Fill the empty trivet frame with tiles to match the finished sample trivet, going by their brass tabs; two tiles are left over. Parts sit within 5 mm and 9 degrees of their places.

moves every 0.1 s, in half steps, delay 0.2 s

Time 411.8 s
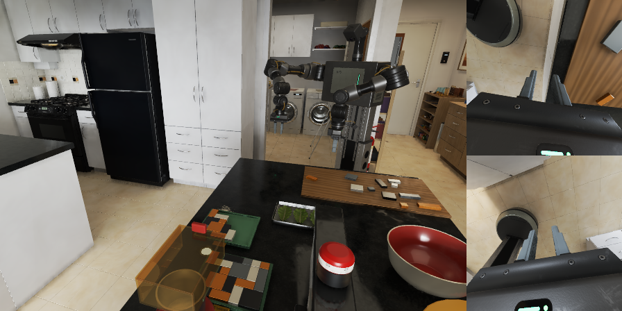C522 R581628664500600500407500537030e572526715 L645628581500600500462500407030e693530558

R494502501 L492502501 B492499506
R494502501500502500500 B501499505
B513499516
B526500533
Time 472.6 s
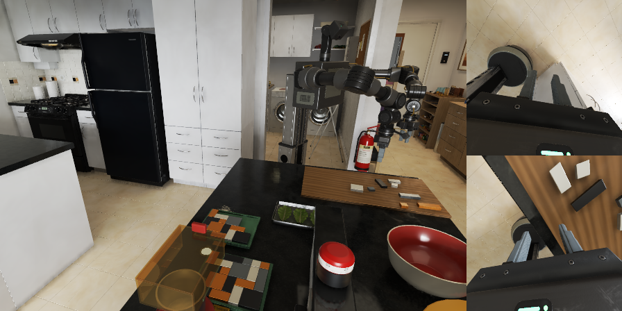C522 R683628545500600500440500420056e633530530 L760628617500600500524500403030e780534670

R497504494 B518499436
R498500498 B519499432
L498498502 B520499428
B519499428
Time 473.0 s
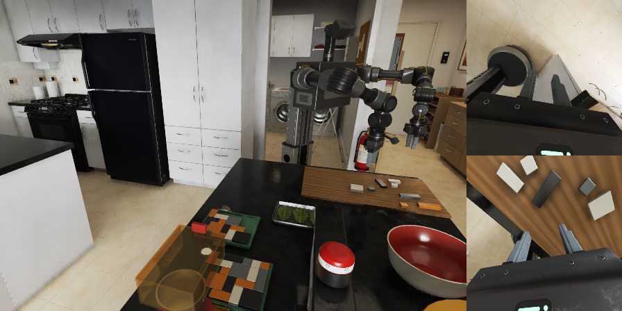C522 R660629530500600500425500434056e606530526 L750629584500600500504500400030e780535631

B518499430
B517499437
B515499446
L501498504 B511499458
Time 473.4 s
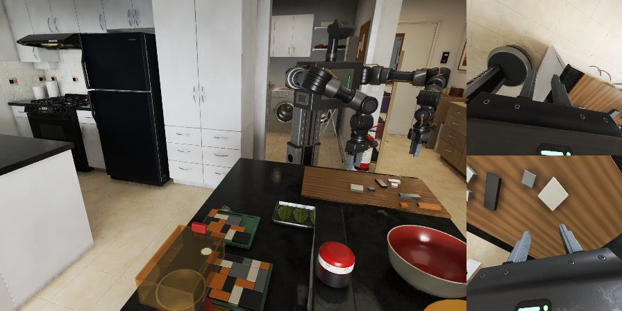C522 R637629522500600500414500448056e587530528 L736628559500600500486500401030e774535603

R503496504 L503498506 B506500472
R505496505 B503500487
L505498507
hold
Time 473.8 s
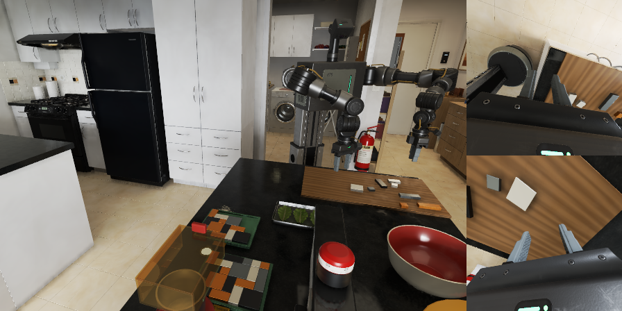C522 R624628519500600500409500458056e572530531 L726628545500600501475501403030e767534582

R502500500
hold
L498500498
hold
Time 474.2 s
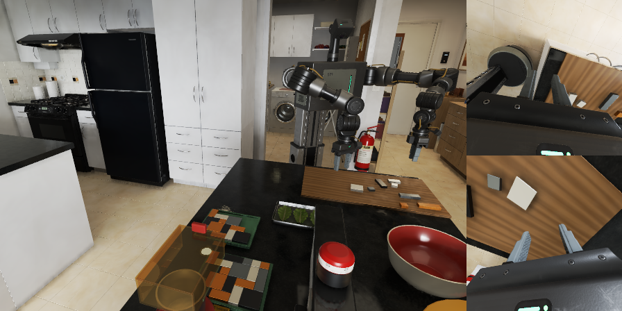C522 R624628520500600500409500458056e572530531 L726628546500600500475500403030e768534582

hold
hold
R500500500
hold
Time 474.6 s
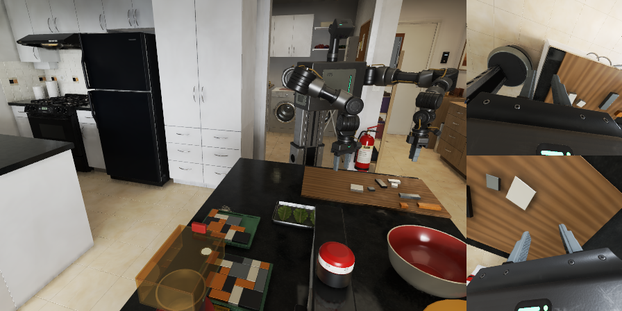C522 R624628520500600500409500458056e572530531 L726628546500600500475500403030e768535582

L489500494500500500508
L471504480
L446508464
R500500500 L423512447
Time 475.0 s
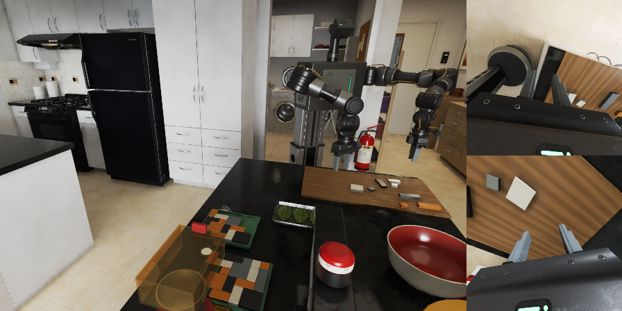C522 R624628520500600500409500458056e572530531 L725628545500600500475500403030e767535581

L409514437500498500500
L403516434
L409518439
L421520448
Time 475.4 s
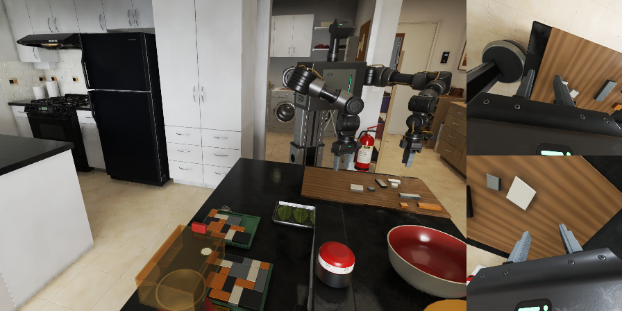C522 R624628520500600500409500458056e572530531 L707632532500600501476501403038e747539570

L439524461
L464526475498498500500
L482522487
hold
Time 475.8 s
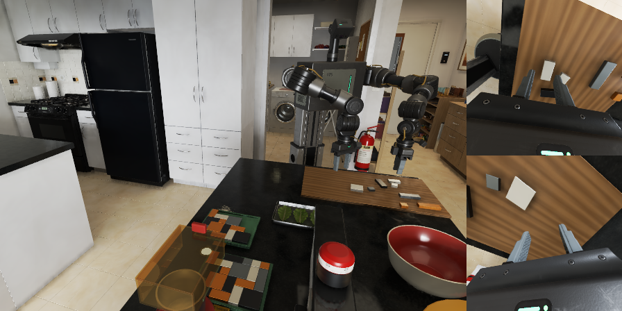C522 R624628520500600500409500458056e572530531 L694636524500600501476501403038e733542566

hold
hold
hold
L500520500
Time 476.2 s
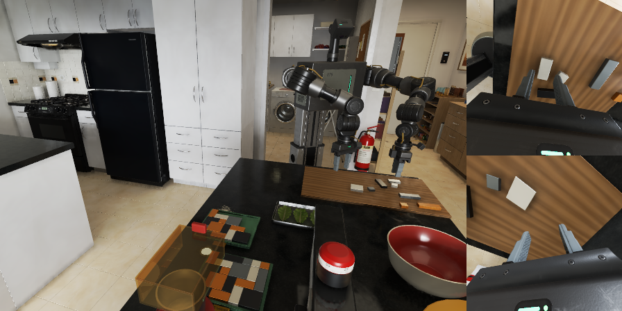C522 R624628520500600500409500458056e572530531 L693638523500600500477500403038e730544565

L500542500500500498500
L500546500
L500534500
L500522500
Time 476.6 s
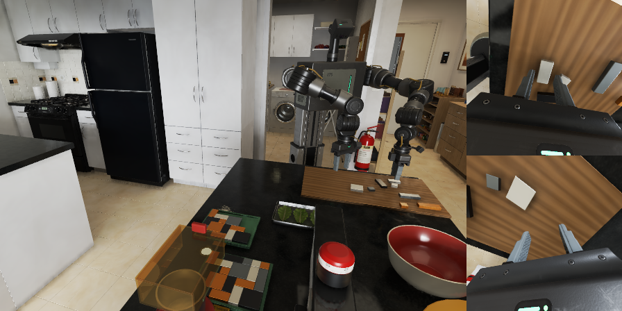C522 R624628520500600500409500458056e572530531 L693644523500600500477500403038e728548565

L500518502
L500510500
L500506500500502500483
hold
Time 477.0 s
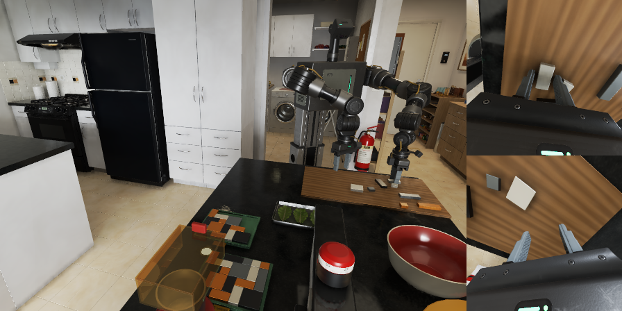C522 R624628520500600500409500458056e572530531 L693648523500600500477500403038e727551565

hold
hold
hold
hold
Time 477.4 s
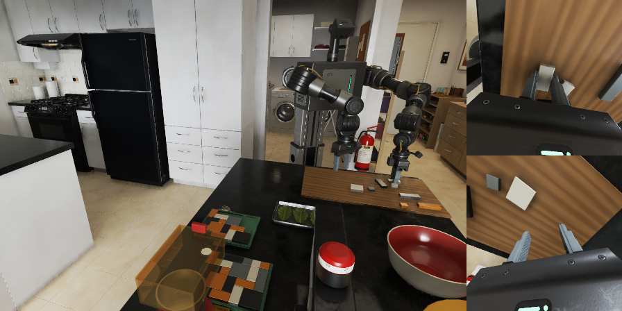C522 R624628520500600500409500458056e572530531 L693648523500600500476500403025e727551565

R504500501500498500534 L500494500
R524502500500486500500 L500474502
R551504500500472500500 L505448503
R581508499500456500500 L522424513
R603510500500442500500 L543414526e564430510
R613510500500436500500 L566428544e584426519
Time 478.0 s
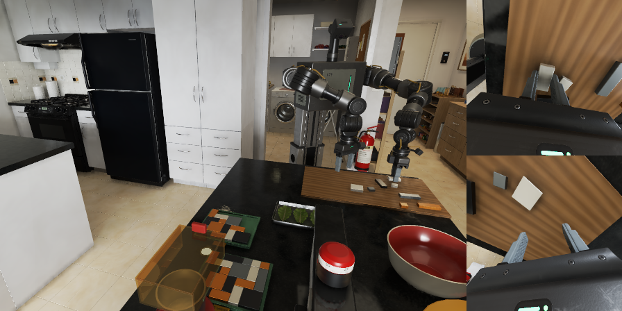C522 R630629520500600500416500446083e581531530 L693641524501600500476500403025e731545565

R617510500500436500500 L582452560e600444531
R613512498500436500500 L594478568e608474544
R609512499498438498500 L593492566e603488549
R597516499498444498500 L587500561e589492549
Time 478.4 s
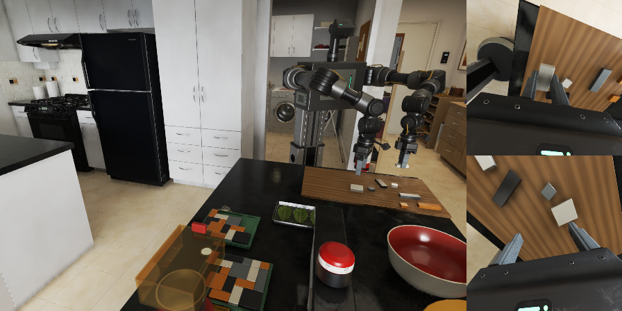C522 R653631519500600501446500416090e605532532 L707628533500600499476499403025e750534571

R581520499500454500500 L571500552
R552524498500464500500 L553500538
R528524500500476498500 L534500525
R510514498498488498500 L516500512
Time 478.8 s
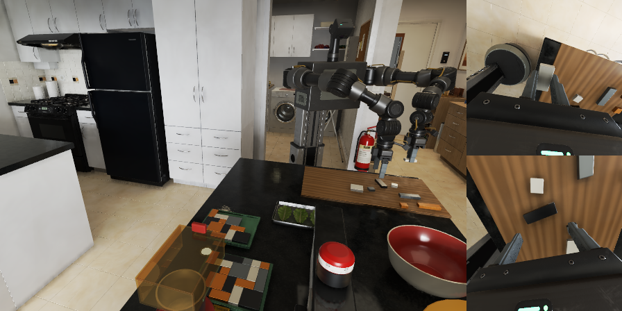C522 R672635519499600501481501402090e623535538 L723628544500600500476500403025e766533580

hold
hold
hold
hold
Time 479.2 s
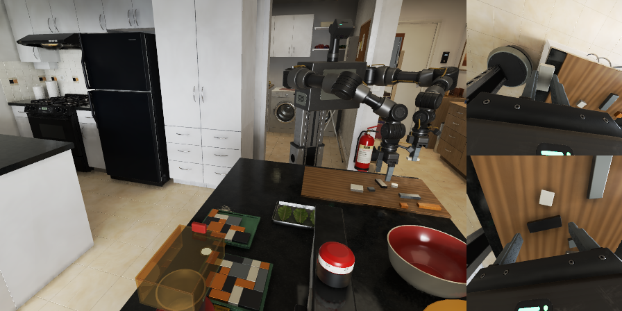C522 R674638519500600500489500401090e625536539 L726628546500600500476500403025e768533582

hold
hold
L500500500
hold
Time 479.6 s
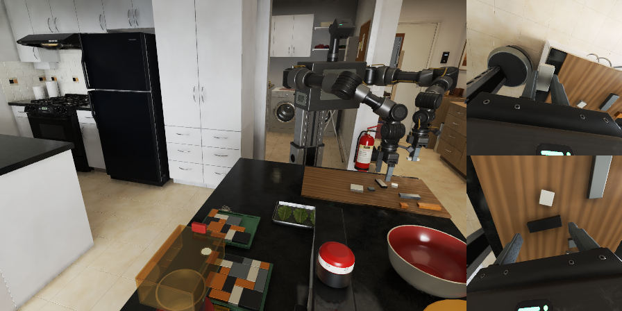C522 R674638519500600500489500401090e625536539 L726628546500600500476500403025e768533582

hold
R500522500
R500544500 L500498502
R500548500
R500534498
R500524498e498524502
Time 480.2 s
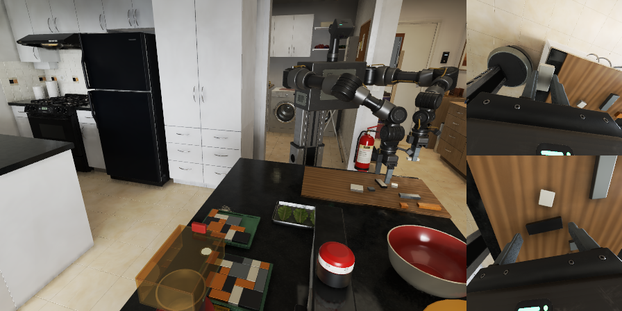C522 R674642519500600500489500401090e626540540 L726628547500600500476500403025e768533582

R500518502e498522500
Re496518499
R498502500
hold
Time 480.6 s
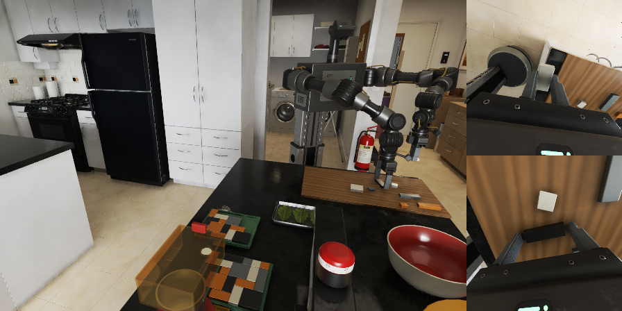C522 R674648519500600500489500401090e626546540 L726628547500600500476500403025e768533582

hold
R500500500
R500500500500500500483 L500500500
hold
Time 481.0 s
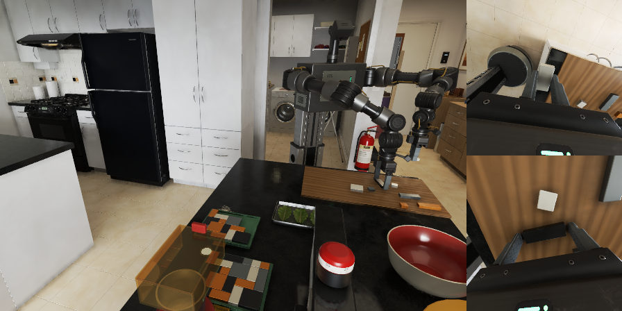C522 R674648519500600500489500401090e626546540 L727628547500600500476500403025e768534582

hold
hold
R500486500
R498464500500500500495
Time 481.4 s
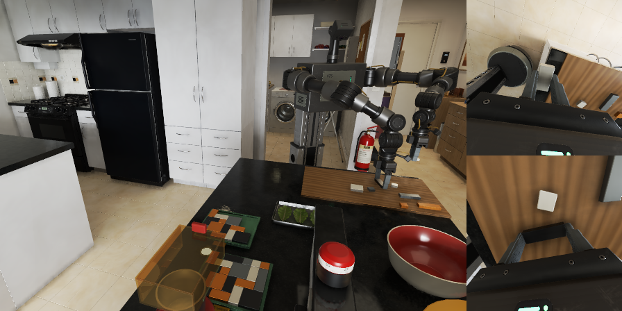C522 R674648519500600500489500401077e626546540 L727628546500600500476500403025e768534582

R488436500
R470416501
R443416501
R417438503
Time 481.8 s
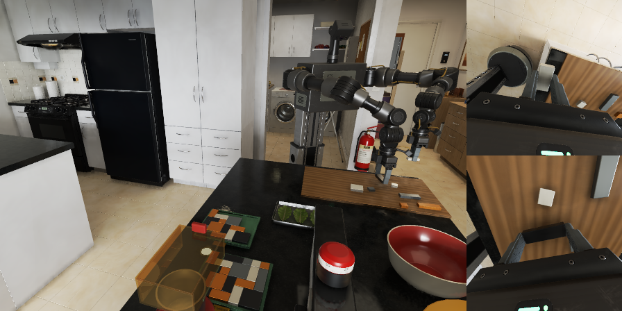C522 R672637519500600499489499401077e621538537 L727628546500600500476500403025e768534582

R399464504
R391484503
R387496504
R387500504
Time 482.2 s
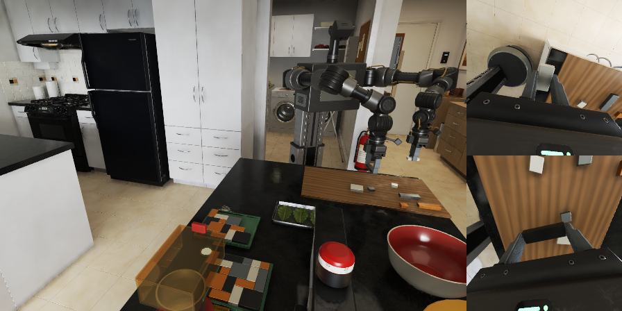C522 R653628519500600499489499401077e601529532 L726628546500600500476500403025e768534582

R393500505
R405498503
R426500504
R448500502
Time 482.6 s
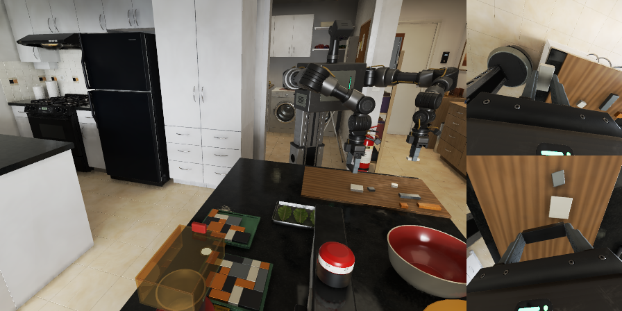C522 R632628520500600500489500401077e581527531 L726628546500600500476500403025e768534582

R470500503
hold
hold
hold
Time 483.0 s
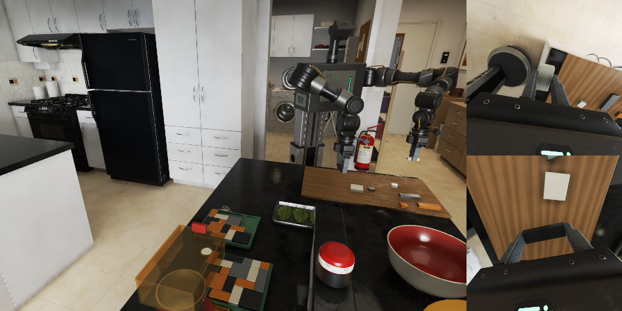C522 R625628520500600500489500401077e573527531 L726628546500600500476500403025e768534582

R500500500
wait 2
B499500502
B496500509
B491500520
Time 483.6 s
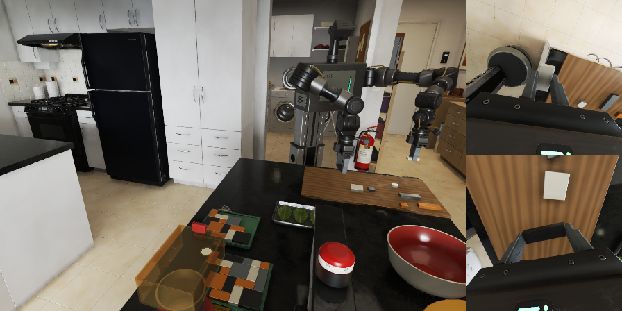C522 R625628520500600500489500401077e574527531 L726628546500600500476500403025e768534582

R503496504500498500500 B485500531
L503498506498498500500 B480499541
R503496506 L503498508 B477499550
B473499558
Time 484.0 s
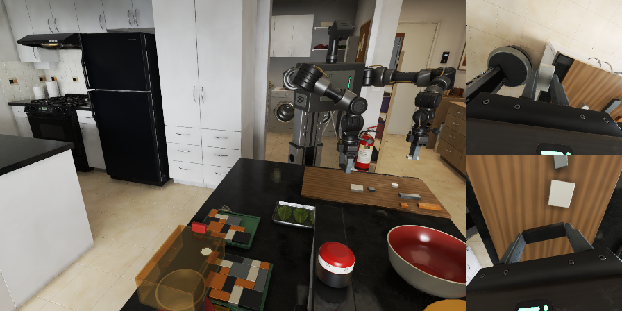C522 R632629523500600500496500400077e583527532 L732629556501600501482501402025e772534598

B469498565
R500500500 L500498502 B466498573
B464497576
R501496504 B462497578
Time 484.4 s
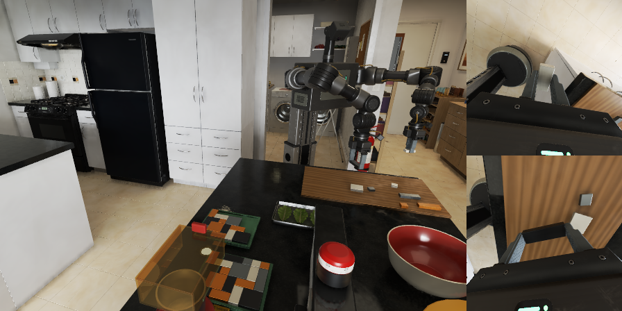C522 R650629533500600500511500401077e598527533 L744629581500600500498500400025e777534625

B461497581
B461497581
B462497581
B462497579
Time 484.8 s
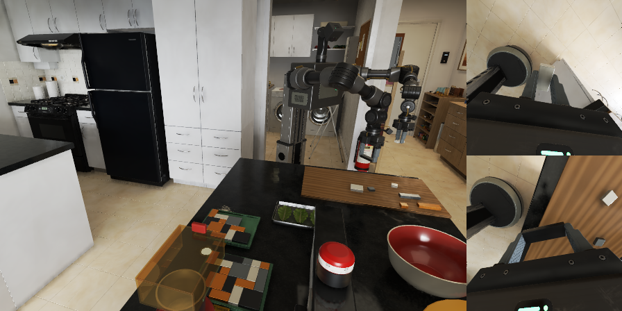C522 R676628556500600500537500407077e629527544 L754628627500600500524500403025e773534684

B464497576
B466497570
B469498565
B472498557
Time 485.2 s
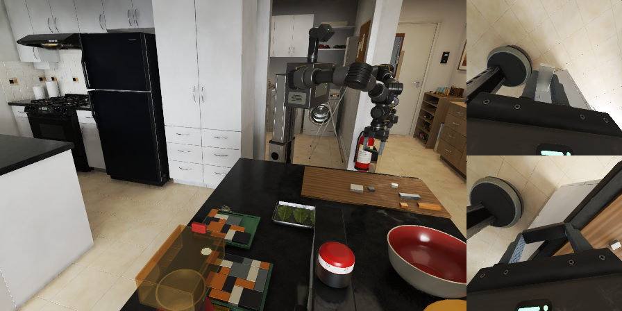C522 R691628578500600500555500416077e645527554 L753628663500600500543500410025e763534717

R497500496 B476498549
L499500494 B480499541
B486499530
R499502496 B490499521
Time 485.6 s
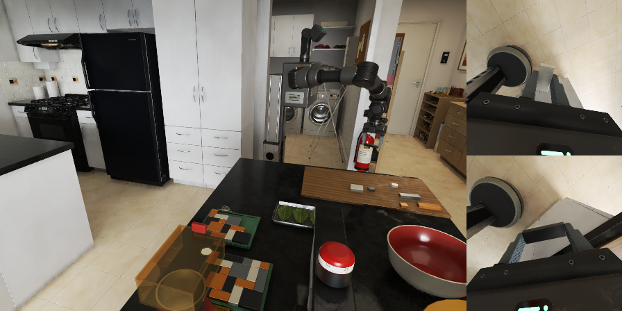C522 R701628599500600500569500427077e659527568 L747628694501600500559500419025e747534749

B495499512
R499502496 L501502496 B497499505
B495499506
L500500498 B489499512
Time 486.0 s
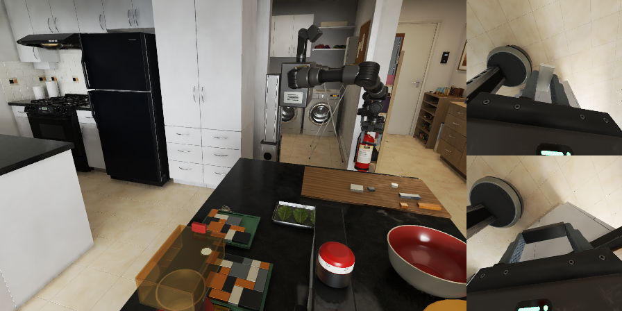C522 R702628607500600500573500432077e663527573 L742628704501600500564500423025e739534759

B483499517
B478499521
B472499525
R498498502 L498498502 B467499529
